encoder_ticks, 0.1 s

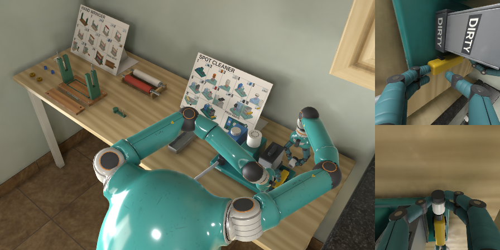R joints 99 64 -71 69 -84 94 -50, 588 -321 64, -11 2 -99, -23 -97 1, 20, tips 0 -17 145, 12 19 146, -12 20 146. L joints 126 3 -89 88 -122 68 104, 415 -279 73, 53 -34 -78, 76 -22 61, 29, tips 0 24 146, 12 -22 146, -12 -23 146. Torso joints 413. Base. Camera -513 -312 1219, 66 30 -69, 41 -91 0
3172,2782,1240,2829,1097,3113,1479,20,0,-17,145,12,19,146,-12,20,146,3485,2085,1032,3051,659,2827,3229,29,0,24,146,12,-22,146,-12,-23,146,413,0,0,2048

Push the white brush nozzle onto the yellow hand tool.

3175,2783,1241,2829,1097,3115,1479,5,0,15,128,12,-8,133,-12,-8,133,3493,2084,1023,3031,667,2810,3218,30,0,24,146,12,-23,146,-12,-23,147,412,0,0,2048
